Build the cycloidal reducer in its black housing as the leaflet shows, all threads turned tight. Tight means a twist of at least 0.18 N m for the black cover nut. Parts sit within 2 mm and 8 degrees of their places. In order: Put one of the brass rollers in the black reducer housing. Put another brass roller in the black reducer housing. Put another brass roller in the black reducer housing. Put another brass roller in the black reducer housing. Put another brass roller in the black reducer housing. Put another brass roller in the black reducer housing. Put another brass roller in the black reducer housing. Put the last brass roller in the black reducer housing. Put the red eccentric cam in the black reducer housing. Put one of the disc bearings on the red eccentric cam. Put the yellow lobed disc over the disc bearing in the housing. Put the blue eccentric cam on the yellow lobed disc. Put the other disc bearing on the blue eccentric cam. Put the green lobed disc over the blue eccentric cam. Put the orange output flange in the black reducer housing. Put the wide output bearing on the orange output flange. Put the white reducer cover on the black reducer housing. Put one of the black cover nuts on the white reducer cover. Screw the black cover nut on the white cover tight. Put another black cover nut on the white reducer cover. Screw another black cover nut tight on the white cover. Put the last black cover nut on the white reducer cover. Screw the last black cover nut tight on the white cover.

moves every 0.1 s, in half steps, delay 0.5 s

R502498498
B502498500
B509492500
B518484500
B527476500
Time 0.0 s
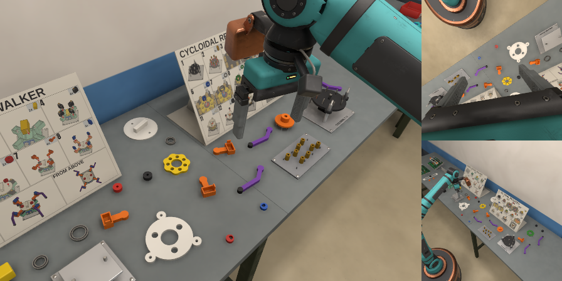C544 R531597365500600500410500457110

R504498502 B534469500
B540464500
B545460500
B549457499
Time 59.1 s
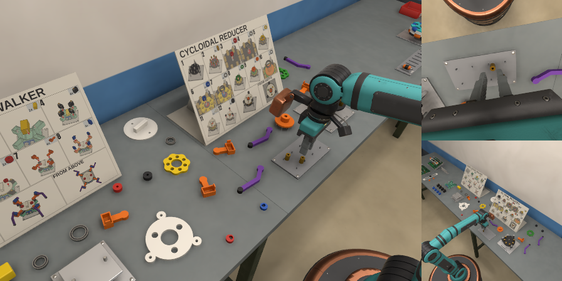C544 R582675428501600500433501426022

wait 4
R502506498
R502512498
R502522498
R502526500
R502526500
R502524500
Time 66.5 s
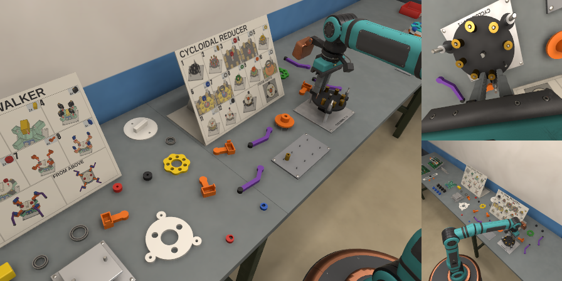C544 R609669501501600500420501440022

R500460498
R500434496
R498420490
R488424474
R477438452
R459462423500502500500
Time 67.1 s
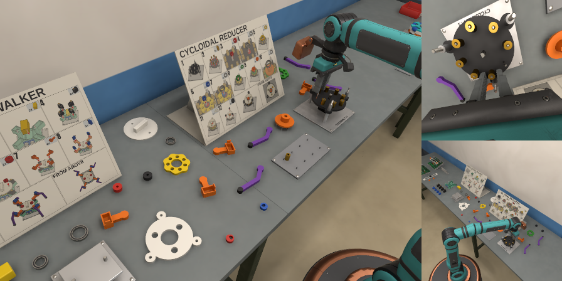C544 R609666501501600500420501440022

R446482397
R434504375500504500500
R428516361
R425526353500504502500
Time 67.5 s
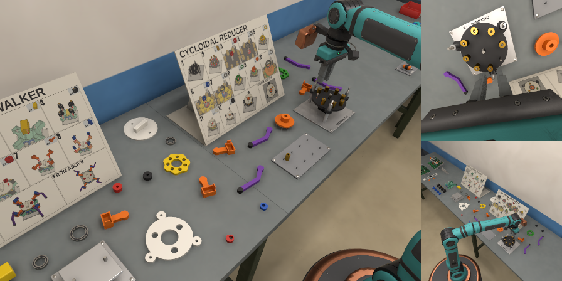C544 R608656498501600500420501440022

R423530351500504502500
R423532351500504502500
R423532351498504502500
R425536355498504502500
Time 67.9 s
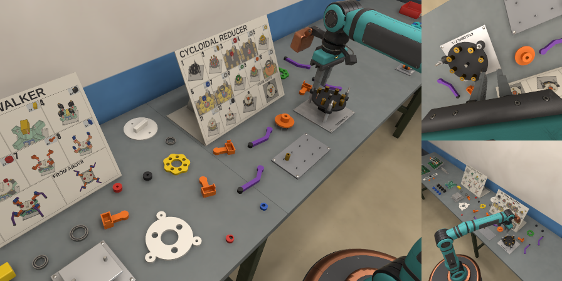C544 R596655477501600500419501441022

R428542361498504502500
R438552379
R450560401
R465560431498502502500
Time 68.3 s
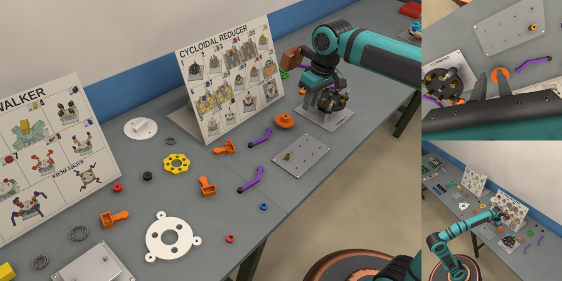C544 R585660456501600501418501443022

R479554458
R490536480
hold
hold
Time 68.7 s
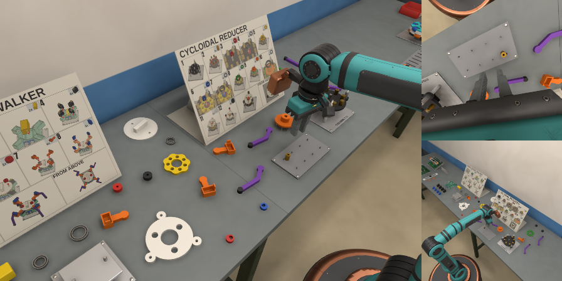C544 R575668435501600500417501444022

hold
R502498498
hold
R502502498
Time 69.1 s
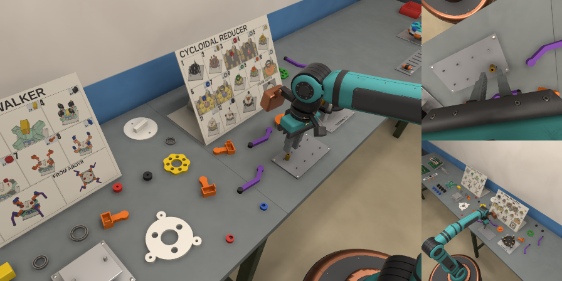C544 R572675430500600500416500445022

R502508498
R502516498
R502524498
R502526498
R502526498
R500520500
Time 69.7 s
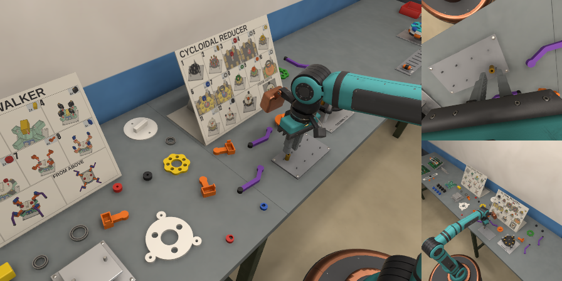C544 R572676430500600500416500445022

R500516500
R500510500
R502506498
hold
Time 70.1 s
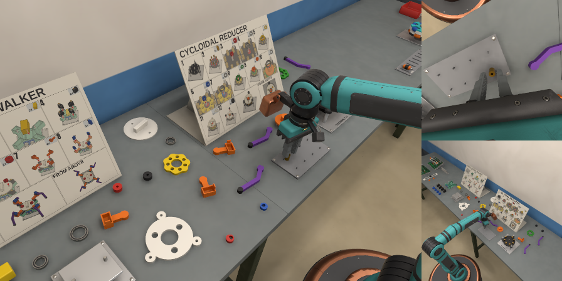C544 R572680430500600500416500445022

hold
hold
R502498500500500500478
hold
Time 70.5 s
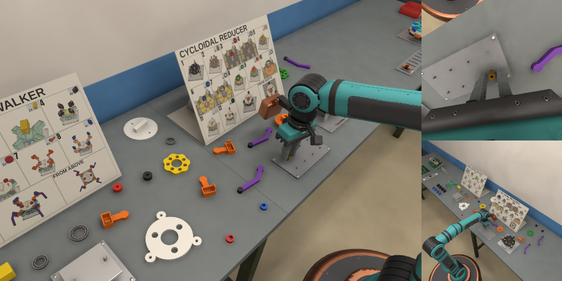C544 R572683430500600500416500445022

hold
hold
hold
hold
R500480498
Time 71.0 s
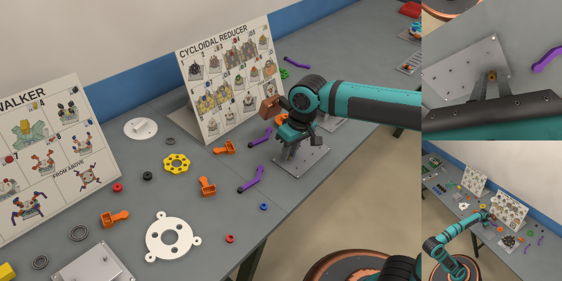C544 R572683430500600500416500445013

R500460498
R502432500
R506416506502502500500
R518412524
R529418549500506500500
R547428579500508500500
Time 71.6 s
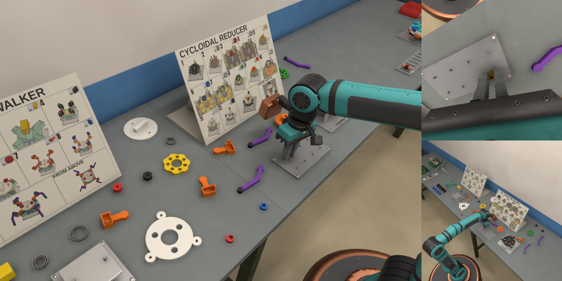C544 R572681430500600500416500445013

R558438603500510500500
R570446623500510500500
R578454635500512498500
R582458643500512498500
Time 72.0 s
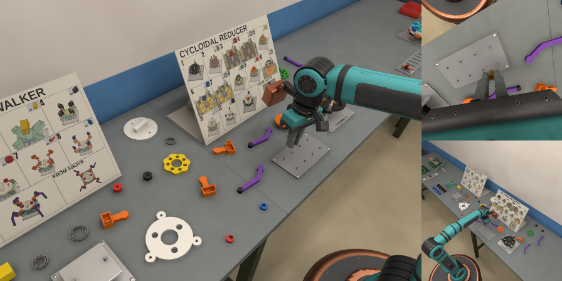C544 R574667433500600500416500446013

R581462645502514498500
R582466643502514498500
R580472639502512498500
R574484629502510498500
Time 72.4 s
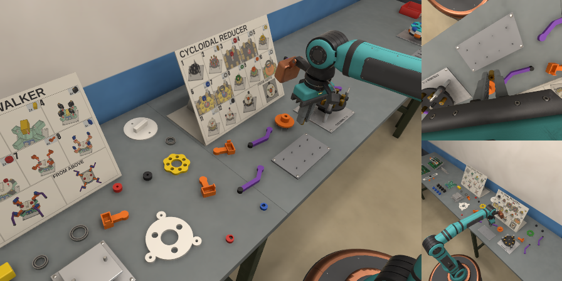C544 R585657455499600499412499452013

R566500613502508498500
R551524585502506498500
R533544557500506500500
R518556528
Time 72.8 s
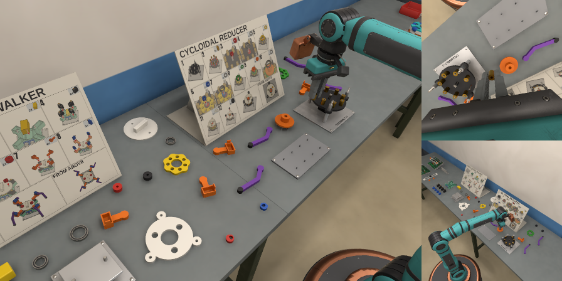C544 R596652475500600499409499458013

R508554512500502500500
R502536502
hold
R500506498
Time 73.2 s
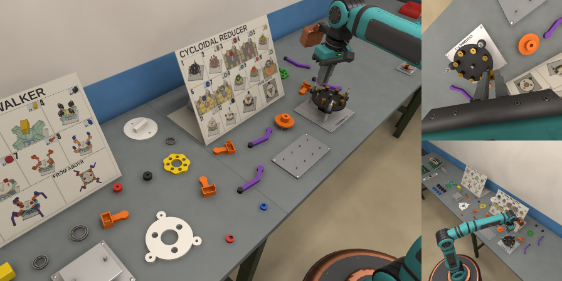C544 R605655491500600499408500462013

hold
hold
hold
R500500498
